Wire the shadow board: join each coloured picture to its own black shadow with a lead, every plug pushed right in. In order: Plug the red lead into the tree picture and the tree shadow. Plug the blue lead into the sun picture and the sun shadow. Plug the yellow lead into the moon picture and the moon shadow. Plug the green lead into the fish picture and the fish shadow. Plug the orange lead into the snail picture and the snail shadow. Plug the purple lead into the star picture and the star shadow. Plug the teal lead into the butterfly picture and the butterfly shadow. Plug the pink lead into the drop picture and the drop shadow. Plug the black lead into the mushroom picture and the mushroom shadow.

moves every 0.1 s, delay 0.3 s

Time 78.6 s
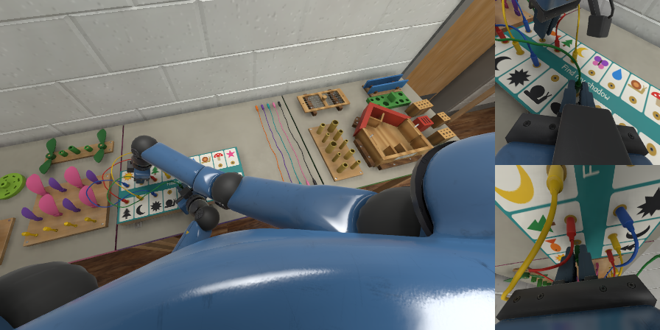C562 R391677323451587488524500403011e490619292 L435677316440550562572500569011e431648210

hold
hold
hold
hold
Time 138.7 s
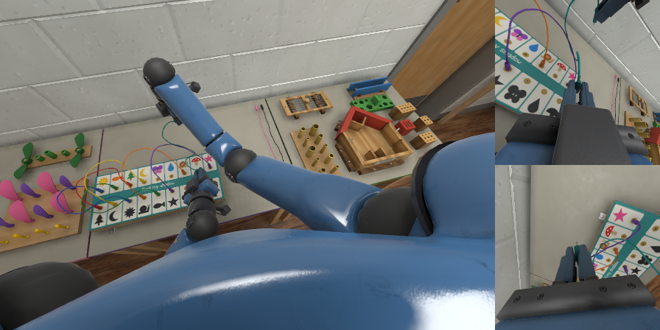C562 R434637365485598515564521426011e496614308 L458647319473547584577458548011e426647212

R462520455483506512500 L477541496488492513500
R471539464485506509500 L485538498490494510500
R480553473489505506500 L491530499492497507500
R489558481493504505500 L496522499494498504500
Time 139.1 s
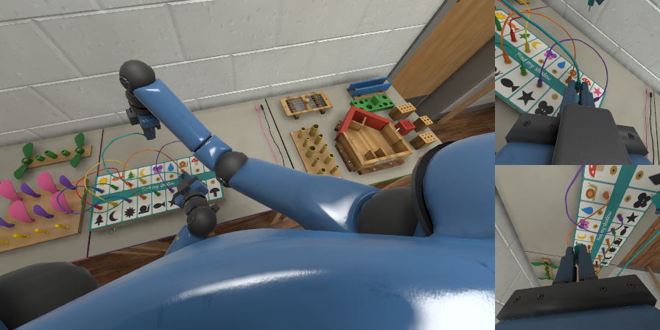C562 R415633343467594494551513415011e492613304 L443656318452547574575479563011e429647210

R494555486495504503500 L498514500496499503500
R498548491497503502500 L499508500498499502500
R501539494 L499505500
R502527496500501501500 L500503500499500500500
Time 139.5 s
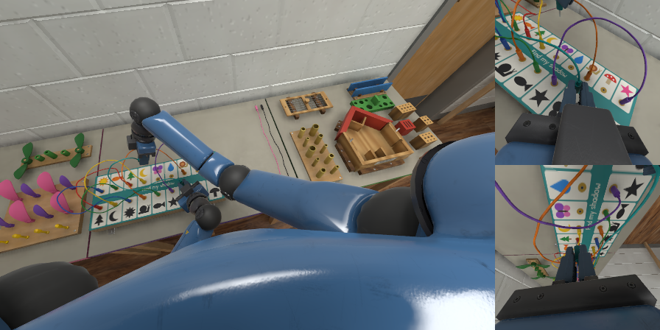C562 R406650331458589481545502411011e495621297 L439669317442549565573496569011e431648211

R502517498500501500500
R501509499
hold
hold
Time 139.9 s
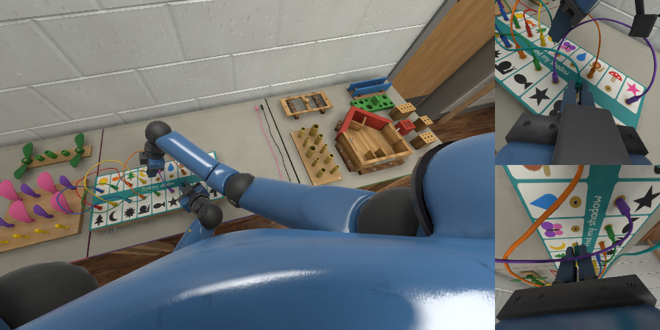C562 R405671327454587479542500409011e498626294 L438673317440550562572500570011e431649212

hold
hold
hold
hold
